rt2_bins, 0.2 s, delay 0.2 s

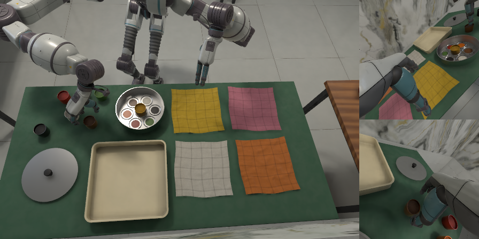R 787 3 894, -1 1 -100, 80 -59 -1, 54, tips 22 7 153, 22 109 155, 9 54 93. L 478 480 1010, 0 0 -100, -100 0 0, 119, tips 21 13 152, 30 -130 154, 6 -130 154. Base. Camera 1148 477 1850, -43 -5 -90, -22 97 5

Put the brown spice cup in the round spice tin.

0 128 128 123 128 128 126 144 128 130 128 128 127 128 128 128 128 128 128 128 128 128 128 0 128 128 128 128 128 128 128 128 128 128 128 128
